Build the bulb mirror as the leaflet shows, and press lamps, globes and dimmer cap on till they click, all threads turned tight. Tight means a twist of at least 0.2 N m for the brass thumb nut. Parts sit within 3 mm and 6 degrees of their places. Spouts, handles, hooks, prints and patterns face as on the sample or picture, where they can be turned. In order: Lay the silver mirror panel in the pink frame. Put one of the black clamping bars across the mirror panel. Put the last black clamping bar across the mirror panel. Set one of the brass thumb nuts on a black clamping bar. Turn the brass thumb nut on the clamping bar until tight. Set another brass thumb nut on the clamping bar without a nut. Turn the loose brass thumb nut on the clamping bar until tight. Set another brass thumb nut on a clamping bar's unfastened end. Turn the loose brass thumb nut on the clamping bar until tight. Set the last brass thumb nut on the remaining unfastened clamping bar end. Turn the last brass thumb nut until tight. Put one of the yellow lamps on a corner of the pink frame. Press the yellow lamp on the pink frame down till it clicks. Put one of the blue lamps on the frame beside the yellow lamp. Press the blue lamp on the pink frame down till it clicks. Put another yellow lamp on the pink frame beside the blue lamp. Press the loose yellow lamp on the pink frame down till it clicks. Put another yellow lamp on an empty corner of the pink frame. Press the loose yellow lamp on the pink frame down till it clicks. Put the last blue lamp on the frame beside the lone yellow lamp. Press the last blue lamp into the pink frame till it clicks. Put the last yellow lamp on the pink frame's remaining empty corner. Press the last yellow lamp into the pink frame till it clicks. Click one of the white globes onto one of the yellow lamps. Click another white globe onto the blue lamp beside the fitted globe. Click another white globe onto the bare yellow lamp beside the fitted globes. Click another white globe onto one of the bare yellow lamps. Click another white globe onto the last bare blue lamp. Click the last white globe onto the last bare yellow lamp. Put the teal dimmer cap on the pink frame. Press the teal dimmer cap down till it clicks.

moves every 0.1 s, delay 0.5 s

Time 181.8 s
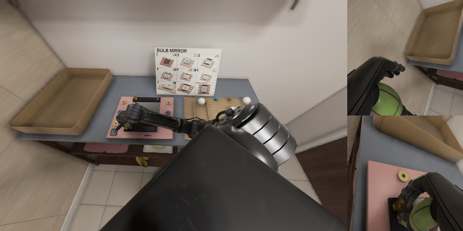C555 R436643332499600501417498556014t513533623i524565625m506557623r490543556l478542550e530618312 L378542261500600500569500428096t515512623i521394624m504394625r487393622l472396602e383530178 E456555

hold
Rt510522491m500498499
hold
R501499500
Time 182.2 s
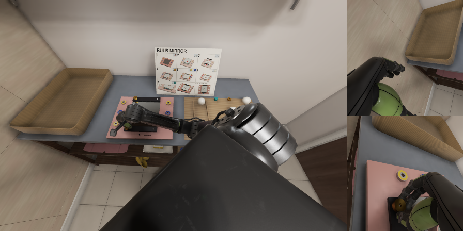C555 R437643332499600502418498557013t514533623i524566625m505555622r490543556l478542550e529618311 L378542261500600500569500428096t515512623i521394624m504394625r487393622l472396602e383530178 E456555

hold
Rt509524490i498479493m500497499
Rt505522491
hold
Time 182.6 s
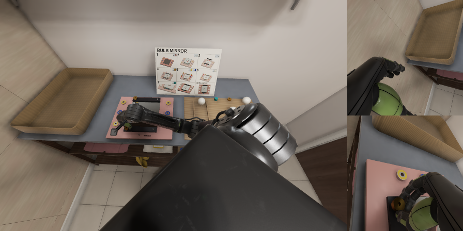C555 R437643332499600501418498557011t516534623i523567625m505552621r490543556l478542550e530618312 L378542261500600500569500428096t515512623i521394624m504394625r487393622l472396602e383530178 E456555

R498498496500496500500t502512496i499489497m500500501
R497498494499489499500t501500500i500499500m500502501
R496498494499477499500t501497500i500502500m500504501
R497499495499460499500t501496500i500504500m500506500
